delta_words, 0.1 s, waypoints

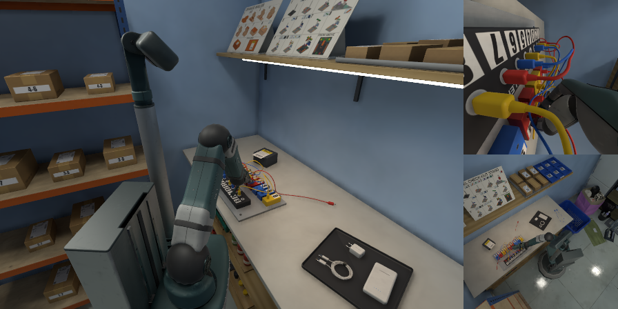R 86 676 1040, 62 68 38, -38 -17 91, 1, tips 13 34 124, 16 56 125, 7 44 63. Base. Camera 742, -1 45 89, 100 3 0

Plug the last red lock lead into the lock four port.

R left 2 down 1 near 1 tipaway 0 close 1t505515495i503484494m500500500 B500500500
